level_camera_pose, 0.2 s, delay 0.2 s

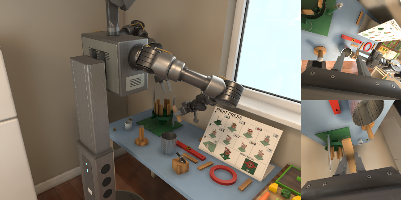R 180 658 1319, -53 61 58, -73 1 -68, 23. L 118 552 1440, 33 88 -35, 69 -48 -55, 36. Base. Camera 1667, 0 40 92, 100 -1 0
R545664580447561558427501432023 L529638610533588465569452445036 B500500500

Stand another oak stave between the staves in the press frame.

R541658595442552563426500433000 L532640605535586462558449437036
